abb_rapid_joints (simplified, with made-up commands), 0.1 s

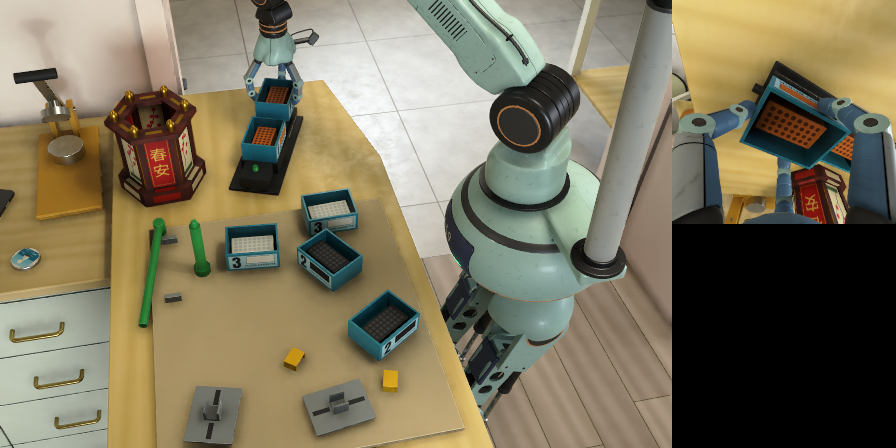R joints 48 44 81 4 52 -121, 387 -441 103, -1 1 -100, 34 94 0, 80, tips 0 -44 147, 43 25 146, -43 25 146. Torso joints 316. Base. Camera 524 940 1046, -14 -70 -70, -98 19 1
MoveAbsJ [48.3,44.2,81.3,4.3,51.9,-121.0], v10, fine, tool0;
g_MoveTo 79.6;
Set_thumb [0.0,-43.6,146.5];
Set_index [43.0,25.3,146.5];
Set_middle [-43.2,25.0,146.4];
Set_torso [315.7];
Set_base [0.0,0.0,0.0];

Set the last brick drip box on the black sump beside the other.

MoveAbsJ [48.2,44.6,81.7,4.2,51.2,-120.8], v50, fine, tool0;
g_MoveTo 64.5;
Set_thumb [0.0,-39.7,145.5];
Set_index [21.1,21.3,142.5];
Set_middle [-21.2,21.0,142.4];
Set_base [0.0,-0.1,0.0];
